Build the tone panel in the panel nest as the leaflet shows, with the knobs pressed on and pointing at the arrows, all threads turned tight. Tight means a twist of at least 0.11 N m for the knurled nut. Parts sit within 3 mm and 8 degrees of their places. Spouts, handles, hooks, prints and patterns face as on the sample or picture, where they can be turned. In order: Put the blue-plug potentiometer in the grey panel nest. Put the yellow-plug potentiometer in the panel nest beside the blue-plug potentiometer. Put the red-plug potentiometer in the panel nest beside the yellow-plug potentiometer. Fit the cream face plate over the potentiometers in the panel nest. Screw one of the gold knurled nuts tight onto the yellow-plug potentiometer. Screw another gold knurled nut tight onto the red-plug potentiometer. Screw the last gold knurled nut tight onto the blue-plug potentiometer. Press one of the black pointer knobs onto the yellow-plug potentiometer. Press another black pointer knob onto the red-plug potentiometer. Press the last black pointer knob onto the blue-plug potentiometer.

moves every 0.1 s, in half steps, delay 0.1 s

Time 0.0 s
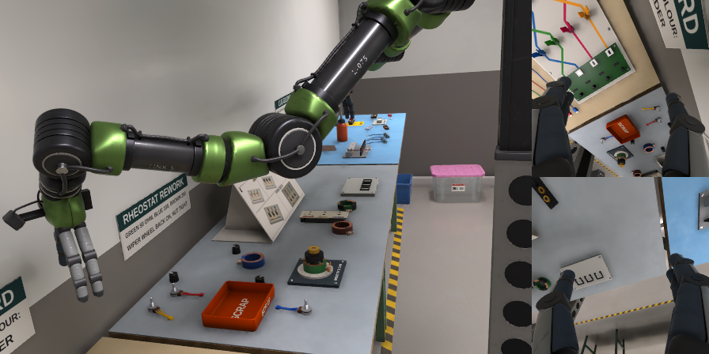C516 R570580734500600501552500585126t500425646i512574647m488574647e598511665 L414580431497600500441498581126t500575645i512426647m488426647e504539452

R502498496 L503498499
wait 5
L501500498
hold
hold
Rt500501500i500499500m500499500
R499502497502502501500t500509500i500491500m500491500
Rt500512500i500488500m500488500
Rt500511500i500489500m500489500
R499498497502500501500t500510499i500490499m500490499
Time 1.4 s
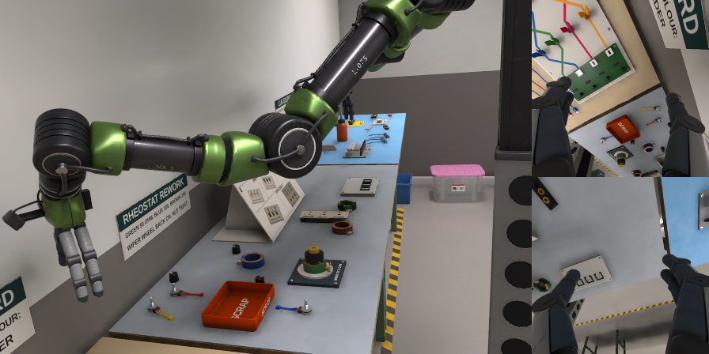C516 R569580734499600501553499585111t500435646i512563647m488563647e598512664 L414580431497600500441498581126t500575645i512426647m488426647e504539452

Rt500511500i500489500m500489500
Rt500511500i500489500m500489500
Rt500512500i500488500m500488500
Rt500511497i500489496m500489496
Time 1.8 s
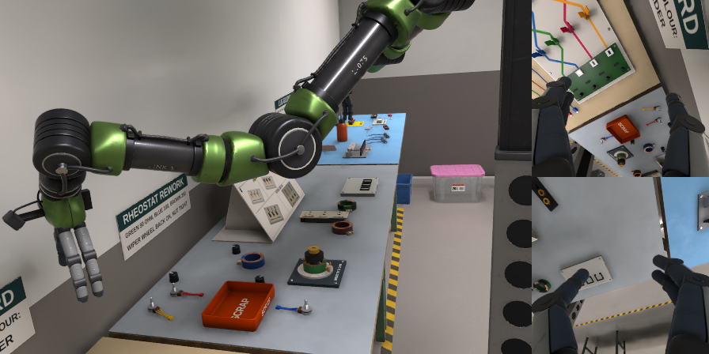C516 R569580734499600502553499585086t500448646i512551647m488551647e598513664 L414580431497600500441498581126t500575645i512426647m488426647e504539452

R504498497t500511492i500489491m500489491
Rt500513486i500487485m500487485
Rt500512487i500488488m500488488
Rt500511491i500489492m500489492
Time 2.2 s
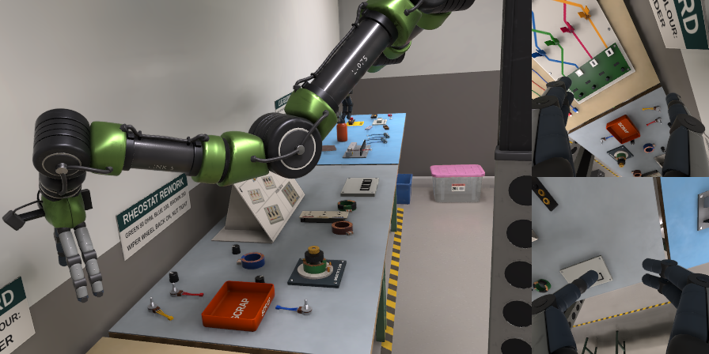C516 R569580734499600502553499585053t500464636i512534635m488534635e598513664 L414580431497600500441498581126t500575645i512426647m488426647e504539452

Rt500510496i500490497m500490497
Rt500502499i500501499m500501499
Rt500507497i500495498m500495498
Rt500504500i500496500m500496500
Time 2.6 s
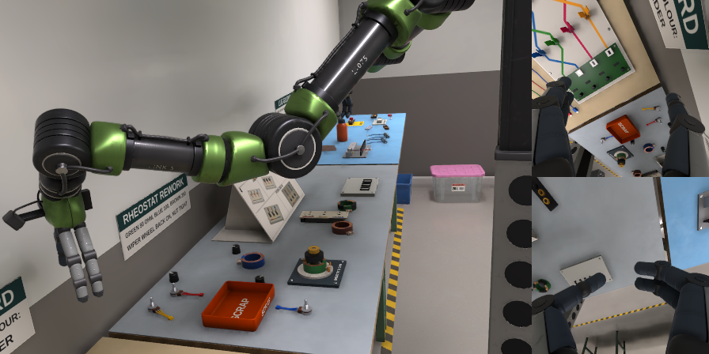C516 R569580734499600502553499585037t500473630i512526631m488526631e598513664 L414580431497600500441498581126t500575645i512426647m488426647e504539452

Rt500507497i500494498m500494498
Rt500513493i500490496m500490496
R493504501507504504500t500502500i500498500m500498500
R478512504520512510500t500496503i500502502m500502502
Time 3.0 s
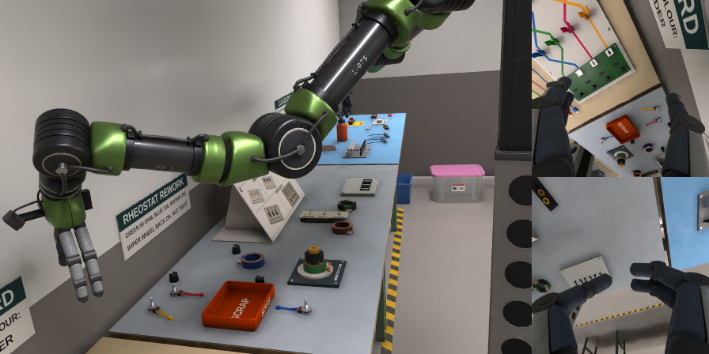C516 R569580734499600502553499585017t500484625i512518628m488518628e598513664 L414580431497600500441498581126t500575645i512426647m488426647e504539452

R462522501533518514500i500504503m500504503
R457524474537518519500
R458520445537514521500t500499501
R459518421536510523500
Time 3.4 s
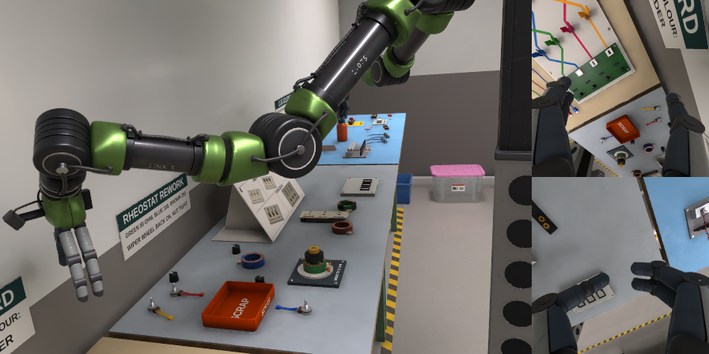C516 R563584733492598520561489579027t500477629i512521630m488521630e599530655 L414580431497600500441498581126t500575645i512426647m488426647e504539452

R457514395534508522500
R456512370531504522500
R456510352526502520500
R455508345520498519500
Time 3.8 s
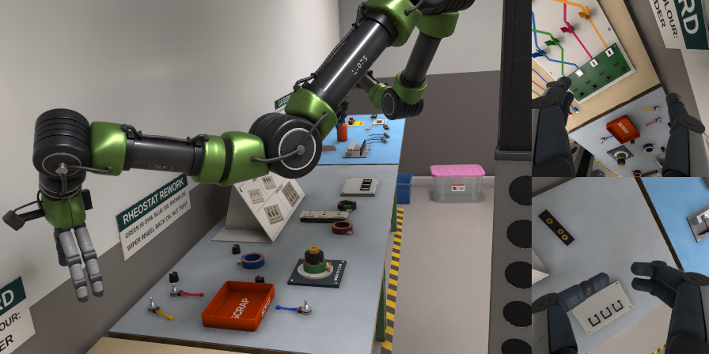C516 R554587712479589540566482573027t500477630i512521631m488521631e603558624 L414580431497600500441498581126t500575645i512426647m488426647e504539452

R455506345510498516500
R456506348502496514500
R457506350495496511500
R459508351488494510500
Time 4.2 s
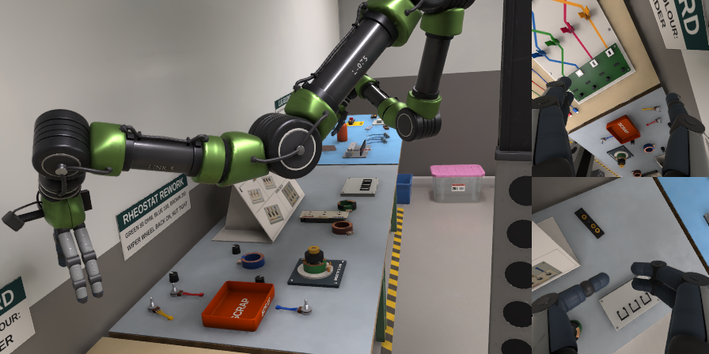C516 R547588689472586544567484573027t500477630i512521631m488521631e606566605 L414580430497600500441498581126t500575645i512426647m488426647e504539452

R459508351485494508500
R459510351484494510500
R458508353484494510500
R457506355484496510500
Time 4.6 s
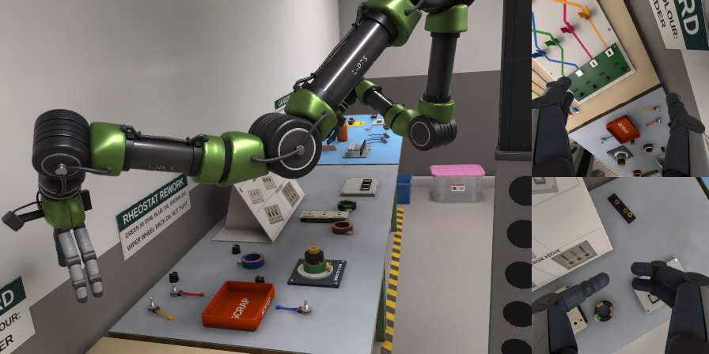C516 R539589660466587535565494576027t500477630i512521631m488521631e613569586 L414580430497600500441498581126t500575645i512426647m488426647e504539452

R458504358483496512500
R457506359485496512500
R459506367484496514500
R464506381487496513500
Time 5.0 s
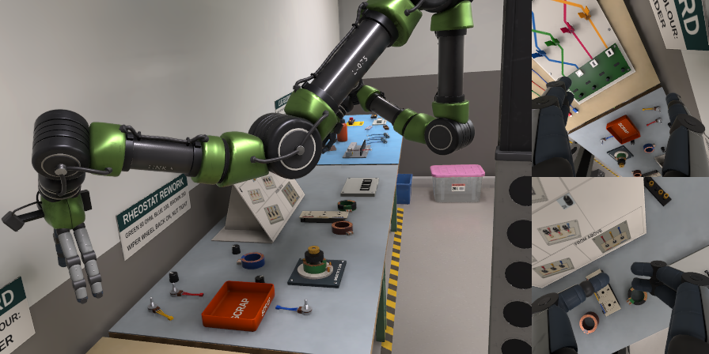C516 R532590638461588528563504577027t500477630i512521631m488521631e619570577 L414580430497600500441498581126t500575645i512426647m488426647e504539452

R474504406489496512500
R482502430493496510500
R491500460495498506500
hold
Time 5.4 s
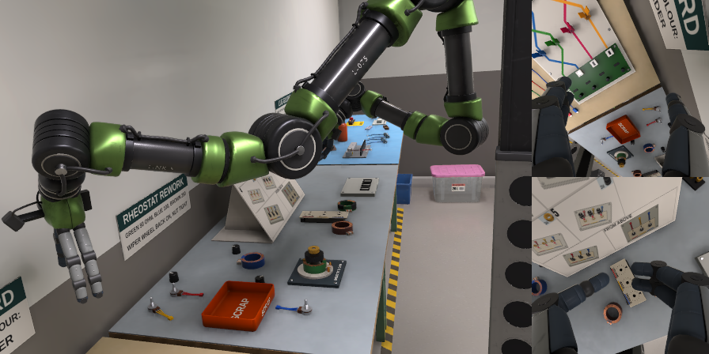C516 R527591622455587522561512578027t500477630i512521631m488521631e627569571 L414580430497600500441498581126t500575645i512426647m488426647e504539452

hold
R502500501
hold
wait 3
R505498503
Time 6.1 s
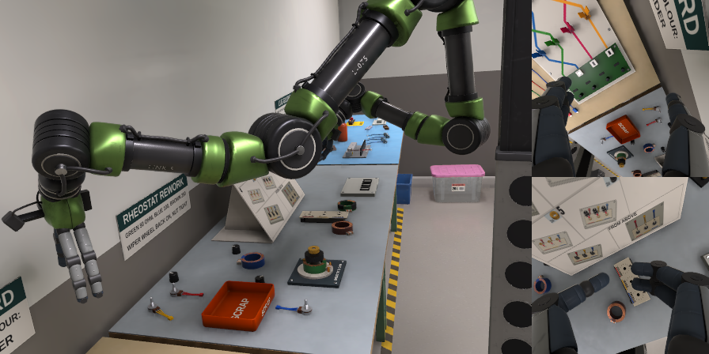C516 R527591620455587521561513578027t500477630i512521631m488521631e628569571 L414580430497600500441498581126t500575645i512426647m488426647e504539452

hold
hold
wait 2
B495503498
B485508495
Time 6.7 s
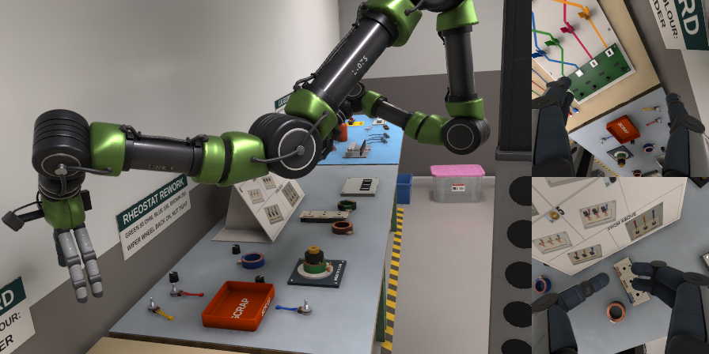C516 R527591621455587521561513578027t500477630i512521631m488521631e628569571 L414580430497600500441498581126t500575645i512426647m488426647e504539452

B472514491
B461520488
B452525486
B446528484
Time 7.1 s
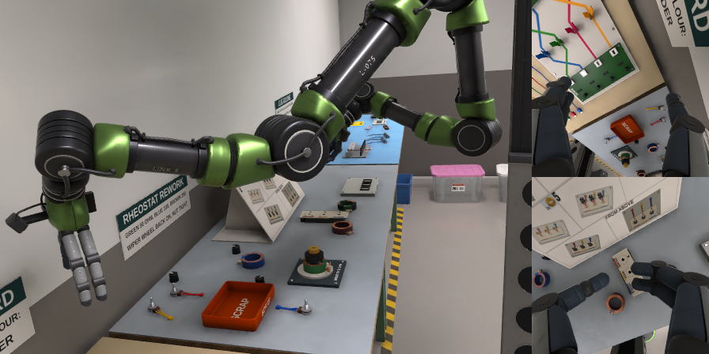C516 R535591614455587521563513577027t500477630i512521631m488521631e636569561 L418580427498600500443499582126t500575645i512426647m488426647e509540445

B442530482
B442531482
B444530482
B449527484
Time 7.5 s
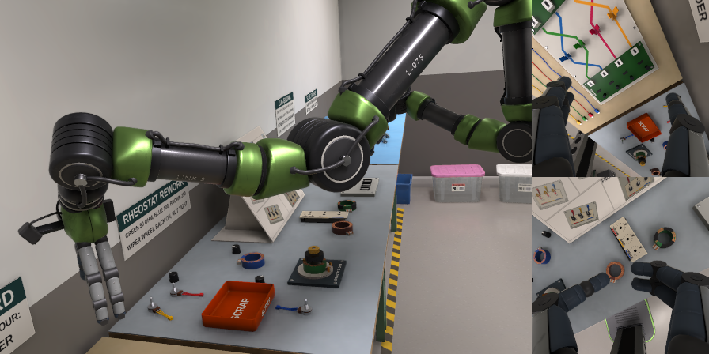C516 R556590595456587524567513573027t500477630i512521631m488521631e652569538 L430580413497600501447498585126t500575645i512426647m488426647e520539429

B455523486
B464519489
B474513492
B487507495
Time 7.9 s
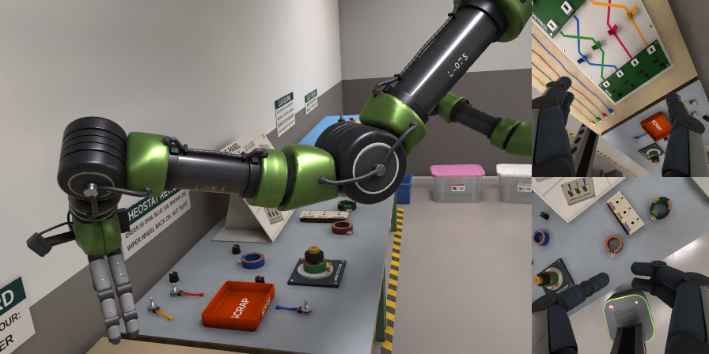C516 R571590579457587526570513571027t500477630i512521631m488521631e665569519 L438580403497600501451498587126t500575645i512426647m488426647e528539415

hold
hold
hold
hold
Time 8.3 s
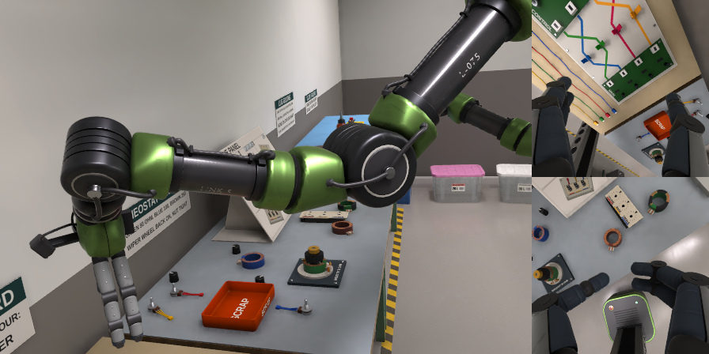C516 R574591577457587526570513570027t500477630i512521631m488521631e667569515 L439580402497600501451498587126t500575645i512426647m488426647e530539413

hold
hold
hold
hold
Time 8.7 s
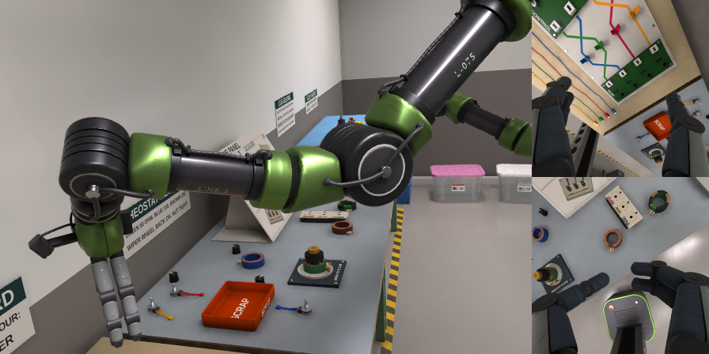C516 R574590576458587526570513570027t500477630i512521631m488521631e668569515 L439580401497600501451498587126t500575645i512426647m488426647e530539412

hold
R501502503 L501500503
R504510500e500512500 L504510500e500510500
R505526498e500528500 L505526498e500528500
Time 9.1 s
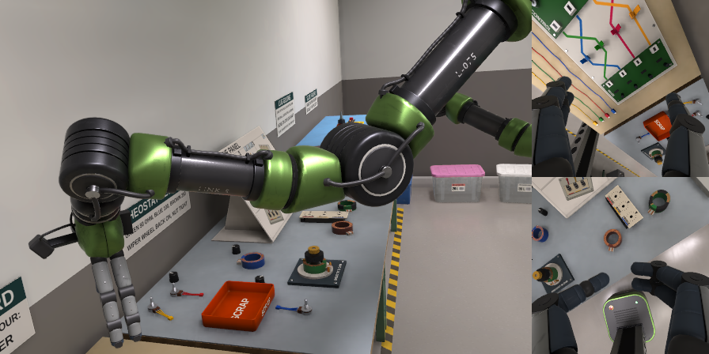C516 R573591577458587526570513570027t500477630i512521631m488521631e667569515 L438580402497600501452498587126t500575645i512426647m488426647e530539412

R505544498e500544500 L505542498e500544500
R503552499e499552502 L503550499e498550499
R502550501e499554502 L502548501e498550499
R502538501e498544504 L502536501e498540499
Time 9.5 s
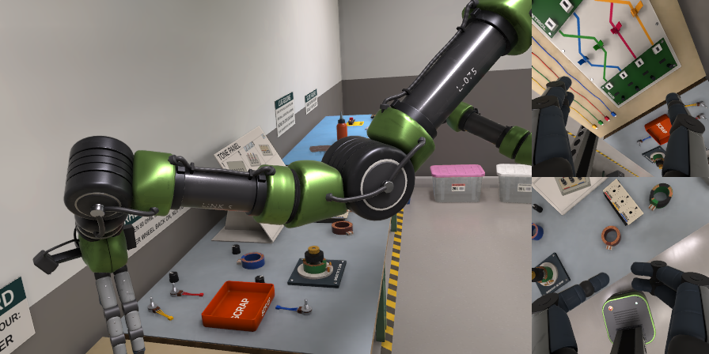C516 R574597577458587526570513570027t500477630i512521631m488521631e668574515 L439587402497600501451498587126t500575645i512426647m488426647e530545412

hold
hold
hold
hold
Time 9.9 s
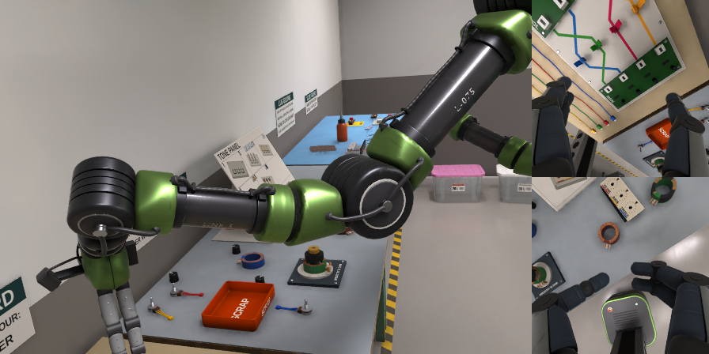C516 R573602577458587526570513570027t500477630i512521631m488521631e668580515 L438592402497600501451498587126t500575645i512426647m488426647e530551412

hold
hold
R488504483496500500500
R474510462493500501500
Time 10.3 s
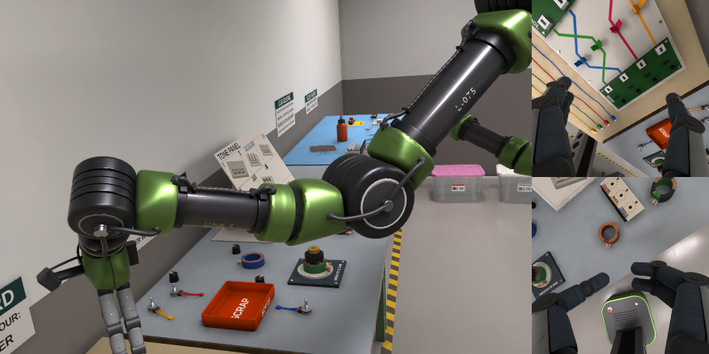C516 R573602577458587526570513570027t500477630i512521631m488521631e668580515 L438592402497600501451498587126t500575645i512426647m488426647e530551412

R456518433487500503500
R443524413483500503500
R433526397479500505500
R426530389479500507500
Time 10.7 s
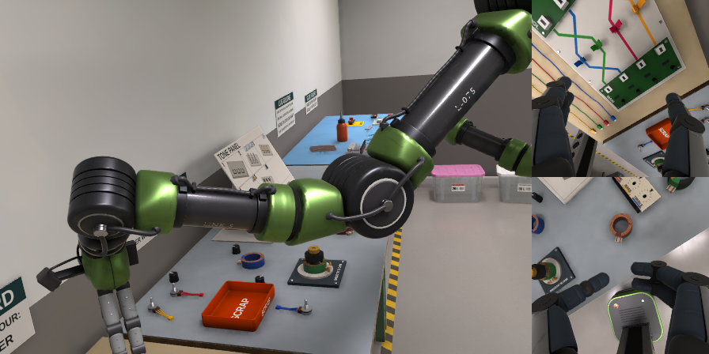C516 R567605567457588521570518569027t500477630i512521631m488521631e669580516 L438592402497600501451498587126t500575645i512426647m488426647e530551412

R424530385480500508500
R423532382480500508500
R423530382480500508500
R423530382480500508500
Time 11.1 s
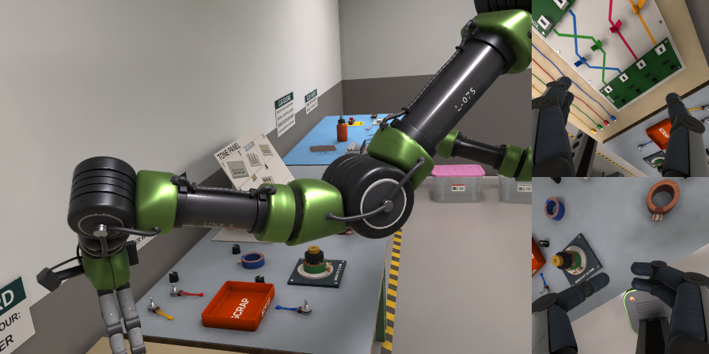C516 R552611545454588510570529565027t500477630i512521631m488521631e670580521 L438592402497600501451498587126t500575645i512426647m488426647e530551412

R423530382481500506500
R423530382483500503500
R420530383486502497500
R418530382487502491500
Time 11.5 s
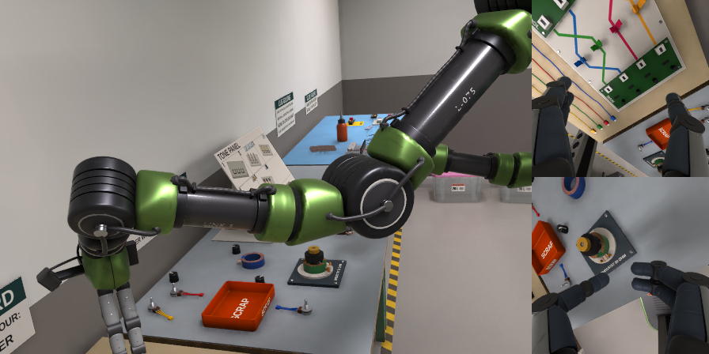C516 R541615527453588502569536562027t500477630i512521631m488521631e665581524 L438592402497600501451498587126t500575645i512426647m488426647e530551412

R418528382488502483500
R416528382493502474500
R416526383497504462500
R416526383500504455500
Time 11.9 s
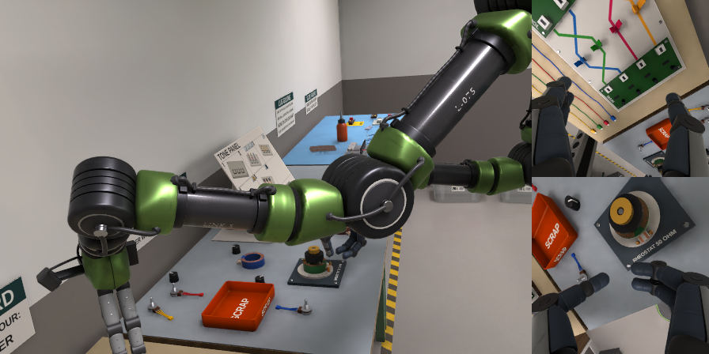C516 R525622504463593497575531559027t500477630i512521631m488521631e641580523 L438592402497600501451498587126t500575645i512426647m488426647e530551412

R422524393502504452500
R431524407503504454500
R448520429504504462500
R464516451503502472500
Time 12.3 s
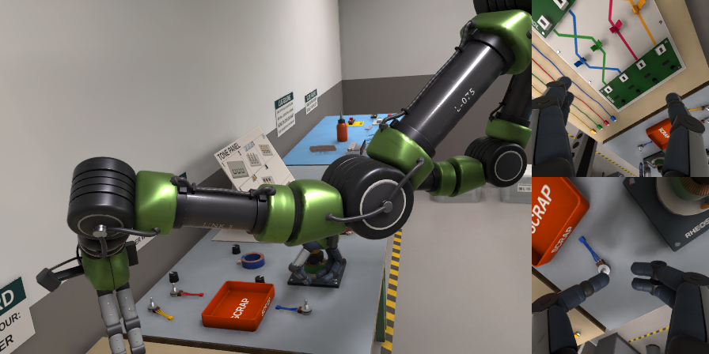C516 R512627486490600499582508557027t500477630i512521631m488521631e614570515 L438592401497600501451498587126t500575645i512426647m488426647e530551412

R484508474501502485500
R495502488
R501498498498500499500
hold
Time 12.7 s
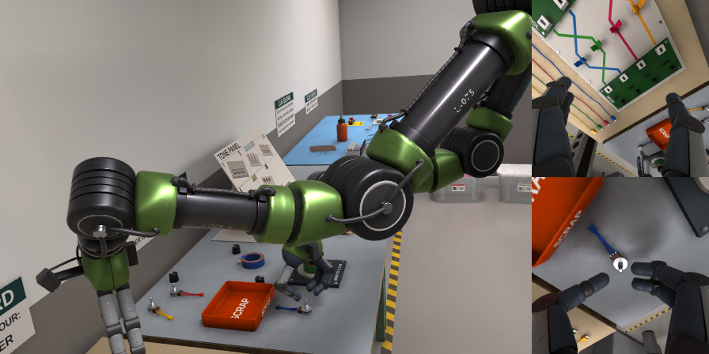C516 R509629481500600500583500556027t500477630i512521631m488521631e607565512 L438592401497600501451498587126t500575645i512426647m488426647e530551412

R502498501
R502502501
R502512501500494500500
R501524503500488500500
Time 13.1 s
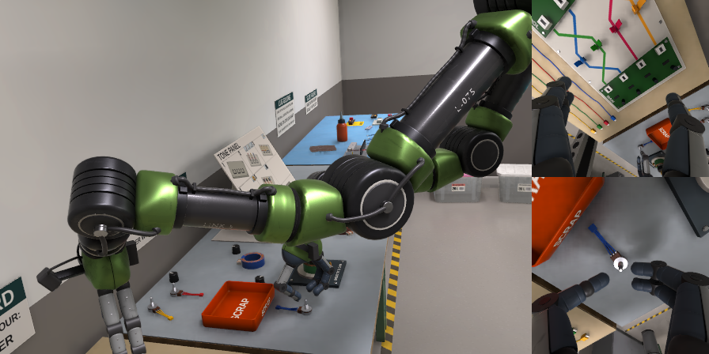C516 R509629481500600500583500556027t500477630i512521631m488521631e607565512 L438592402497600501451498587126t500575645i512426647m488426647e530551412

R501536503500488500500
R501544503
R502542501501496503500
R504534502
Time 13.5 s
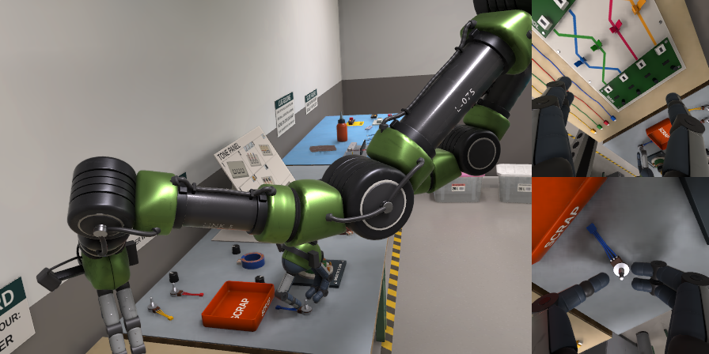C516 R508634481500600500579500561027t500477630i512521631m488521631e605564513 L438592402497600501451498587126t500575645i512426647m488426647e530551412

R504518500
R504508500500500500500
hold
hold
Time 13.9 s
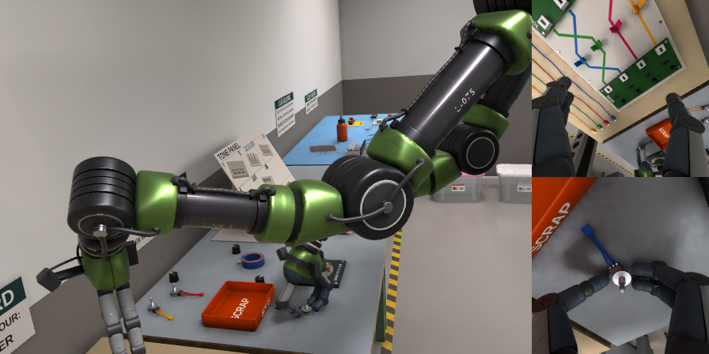C516 R508639481499600500579500562026t500478629i512521631m488521631e605564512 L438592402497600501451498587126t500575645i512426647m488426647e530551412

hold
R504494502t500499501
R504488502
hold
L504496502
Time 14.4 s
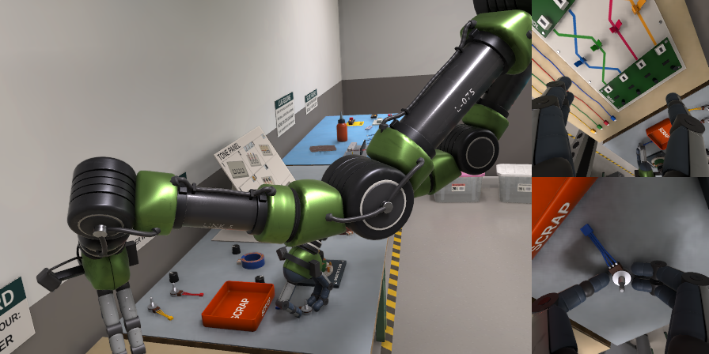C516 R508638481500600500579500562027t500477630i512521631m488521631e605564512 L438592402497600501451498587126t500575645i512426647m488426647e530551412

hold
hold
hold
R503496499t500505499i500496500m500496500 L520496501498500513500
R504496497t500506499i500495500m500495500 L538496499494500526500
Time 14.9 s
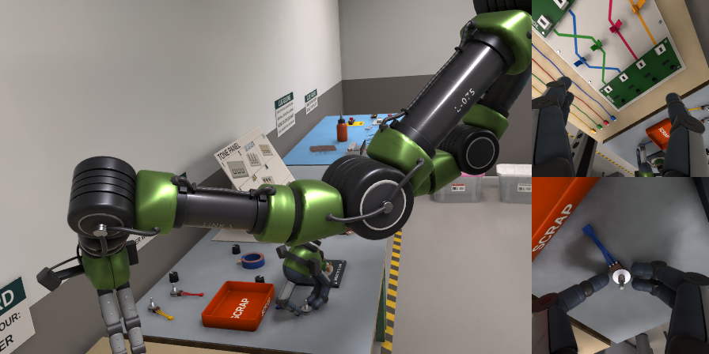C516 R508637482500600500579500562027t500477630i512521631m488521631e605564512 L438591402497600501451498587126t500575645i512426647m488426647e530551412

Ri500495500m500495500 L566498498488498546500
Rt500505500i500495500m500495500 L589500498486498558500
Rt500505500i500495500m500495500 L616504496485498562500
Rt500505500i500495500m500495500 L637504495485498555500
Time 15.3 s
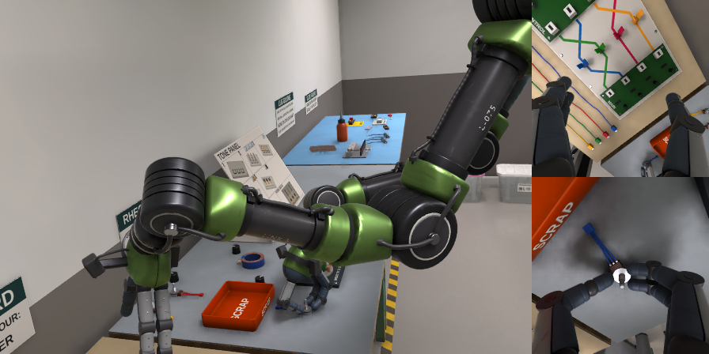C516 R508637481500600500579500562014t500484629i512515631m488515631e605564512 L448592401471596494452491587126t500575645i512426647m488426647e546565416

Rt500501499i500499499m500499499 L648506492487496538500
Rt500503498i500497498m500497498 L648508492
Rt500502498i500498498 L635508490495496506500
R502496501t500504498i500497498m500497498 L616508492
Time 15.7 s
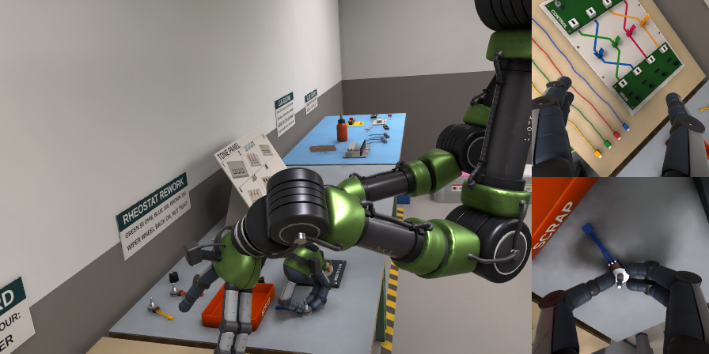C516 R508637481500600500579500562011t500486628i512514631m488514631e605564512 L472592400452587487453487587126t500575645i512426647m488426647e577579425

R506478505499500506500i500496499 L590508494496498498500
R515458514498498513500t500504498i500496498m500496498 L565506495
R537446534494496530500 L539502497498498499500
R558444554492494547500t500505497
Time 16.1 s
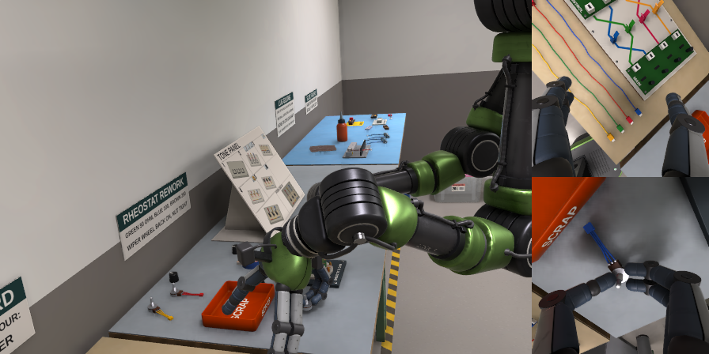C516 R509633482495600499578504562010t500486628i512514630m488514630e608566513 L487594399452586485452489587126t500575645i512426647m488426647e591581431

R581444575492492561500t500506497i500495498m500495498
R594440588493490566500
R599440601499490555500t500507496
R597444610504490540500
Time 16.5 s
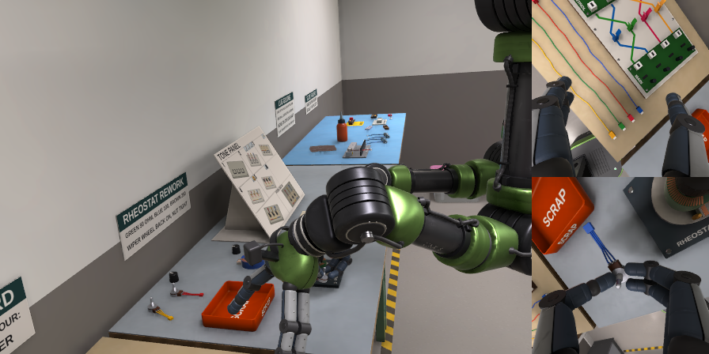C516 R521623495463593493569532565010t500486629i512514631m488514630e635578522 L488594399452586485452489587126t500575645i512426647m488426647e592581432

R584450617511492523500i500494497
R574460625517492511500
R563470633521492504500
R556478638522494500500
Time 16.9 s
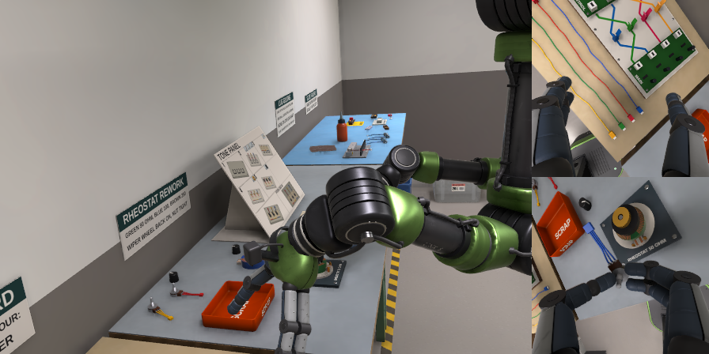C516 R535615515450587496560537571010t500486628i512514631m488514631e658581525 L488594399452587485452489587126t500575645i512426647m488426647e592581432

R550484633521494497500
R544488621521496497500
R536490597517496497500
R527494570513498500500
